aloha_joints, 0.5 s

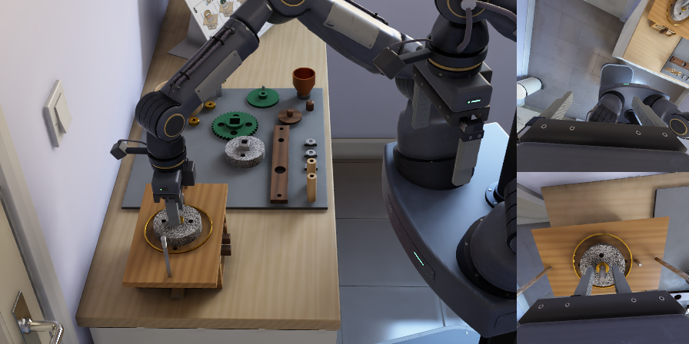R joints 2 54 19 69 -38 68 45, 590 -140 137, 0 0 -100, -29 -96 0, 34. L joints -23 -11 7 87 -17 112 24, 268 220 493, 0 0 -100, 0 -100 0, 110. Torso joints 583. Base. Camera 653 864 1070, -17 -74 -65, -97 25 -4
[-0.394, -0.186, 0.125, 1.526, -0.303, 1.961, 0.421, 1.00, 0.027, 0.941, 0.332, 1.206, -0.667, 1.184, 0.789, 0.31, 0.583, 0.000, 0.000, 0.000]

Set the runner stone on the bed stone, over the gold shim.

[-0.394, -0.187, 0.125, 1.526, -0.303, 1.961, 0.421, 1.00, 0.101, 0.671, 0.346, 1.421, -0.599, 1.215, 0.760, 0.36, 0.583, 0.000, 0.000, 0.000]
